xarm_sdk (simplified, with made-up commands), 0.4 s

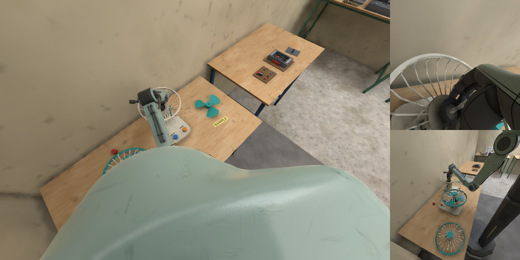R 675 -52 179, 0 0 -100, 86 -50 0, 46, tips 19 23 148, 31 89 150, 8 88 149, -14 52 67. Base. Camera 88 -26 915, 42 -19 -89, -40 -92 0
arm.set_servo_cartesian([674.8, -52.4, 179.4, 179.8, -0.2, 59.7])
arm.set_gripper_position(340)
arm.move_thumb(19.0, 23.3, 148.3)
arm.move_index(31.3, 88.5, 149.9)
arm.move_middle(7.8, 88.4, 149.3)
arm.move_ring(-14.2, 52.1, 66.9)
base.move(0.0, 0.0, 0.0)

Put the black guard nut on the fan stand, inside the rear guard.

arm.set_servo_cartesian([675.4, -51.8, 178.5, 179.9, 0.2, 25.4])
arm.set_gripper_position(232)
arm.move_thumb(20.8, 42.4, 144.5)
arm.move_index(29.8, 77.8, 148.0)
arm.move_middle(8.2, 79.5, 146.5)
arm.move_ring(-14.2, 52.2, 67.0)
base.move(0.3, 0.0, 0.0)
